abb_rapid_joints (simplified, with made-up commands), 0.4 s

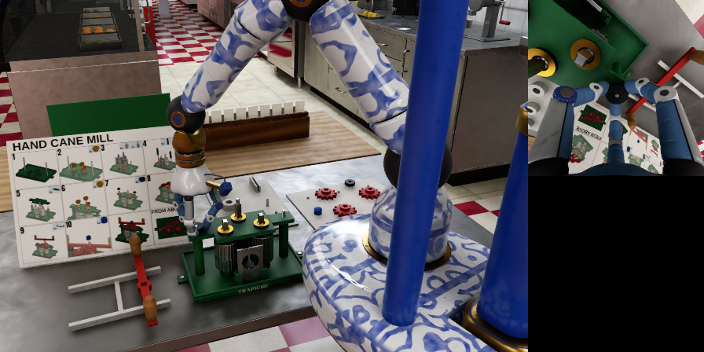R joints -36 30 3 110 0 40 -42, 396 269 135, -2 0 -100, 16 99 0, 24, tips 0 -19 145, 18 10 146, -18 9 146. Torso joints 581. Base. Camera -417 630 689, 75 -49 -44, -55 -83 -1
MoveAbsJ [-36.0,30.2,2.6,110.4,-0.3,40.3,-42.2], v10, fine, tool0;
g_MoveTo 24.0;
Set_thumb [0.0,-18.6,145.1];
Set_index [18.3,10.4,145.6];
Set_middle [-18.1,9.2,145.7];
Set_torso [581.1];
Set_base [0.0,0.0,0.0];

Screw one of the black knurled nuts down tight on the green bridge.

MoveAbsJ [-47.6,29.9,-11.7,111.9,11.6,38.9,1.9], v150, fine, tool0;
g_MoveTo 9.1;
Set_thumb [0.0,0.2,135.2];
Set_index [-8.1,-2.9,128.8];
Set_middle [8.1,-5.3,128.7];
Set_base [0.1,0.1,0.0];
